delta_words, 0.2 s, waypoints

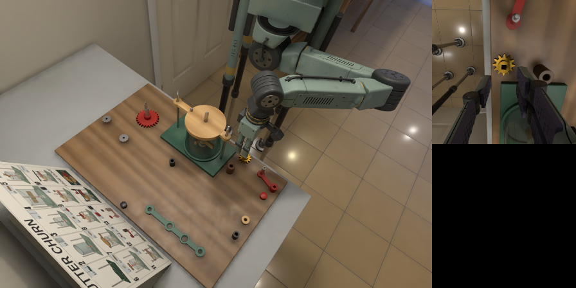R 174 725 470, 0 100 0, -60 0 -80, 36. Base. Camera 807, 9 84 54, 99 -11 0

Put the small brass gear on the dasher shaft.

R down 1 tipaway 0
